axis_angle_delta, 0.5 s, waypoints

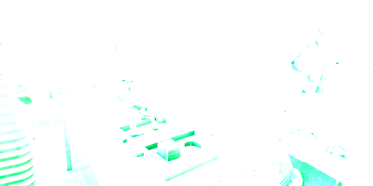R 539 -628 75, 9 -56 -83, 99 16 1, 51, tips 14 2 124, 15 90 126, 6 44 65, -10 42 58, -22 41 52. Base. Camera 153 -1405 495, 40 86 -31, 91 -42 2

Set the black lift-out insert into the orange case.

position: 3.2 9.4 17.9; rotation: 0.48 0.87 -0.08 0.1; gripper: 5.1; thumb: 0.1 0.0 0.0; index: 0.0 0.1 0.0; middle: 0.0 -0.1 0.9; ring: 0.0 -0.1 0.8; little: 0.0 -0.1 0.7
base: 0.0 0.0 0.0
